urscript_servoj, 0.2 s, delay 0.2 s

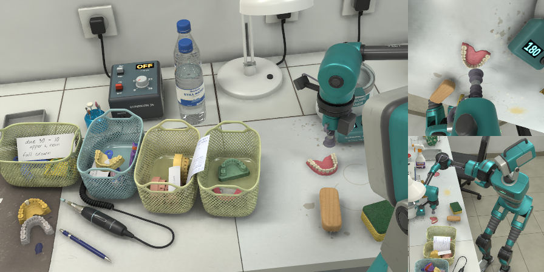R joints 132 80 -112 101 -90 79 -160, 393 -363 65, 0 0 -100, 0 -100 0, 40. Torso joints 345. Camera 66 339 804, 51 -52 -68, -76 -65 -7
servoj([2.3046, 1.4040, -1.9556, 1.7542, -1.5713, 1.3826, -2.7986])
rq_move(0)
set_torso([0.345])

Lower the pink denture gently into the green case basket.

servoj([2.2767, 1.3604, -2.0567, 1.7303, -1.5842, 1.2552, -2.7792])
rq_move(255)
set_torso([0.346])
